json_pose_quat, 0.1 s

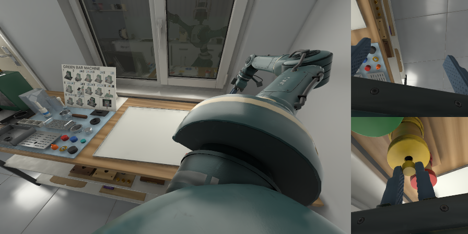R 97 -780 153, 26 4 -97, -16 99 0, 19. L 480 31 352, 0 0 -100, 0 100 0, 110. Base. Head -60 40. Camera 72 -73 516, 38 -66 -64, -87 -50 0
{"right": {"position": [0.097, -0.780, 0.153], "rotation": [0.131, -0.077, 0.988, 0.009], "gripper": 0.019}, "left": {"position": [0.480, 0.031, 0.352], "rotation": [0.000, 0.000, 1.000, 0.000], "gripper": 0.110}, "base": [0.000, 0.000, 0.000], "head": [-1.046, 0.699]}

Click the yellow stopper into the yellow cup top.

{"right": {"position": [0.098, -0.780, 0.143], "gripper": 0.009}}
